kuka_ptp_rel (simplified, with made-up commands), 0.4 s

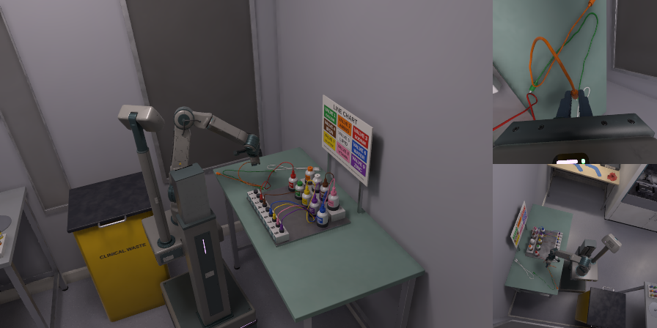R joints 43 14 -66 119 -126 -61 -31, 87 -436 147, 47 -26 -84, 82 -21 53, 13. Torso joints 427. Base. Camera -1606 340 1295, 78 -33 -53, -44 -89 -9

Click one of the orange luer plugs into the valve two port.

PTP_REL {A1 6.29, A2 -1.98, A3 -5.38, A4 -0.54, A5 -4.07, A6 -10.67, A7 9.28}
GRIP(0.2)
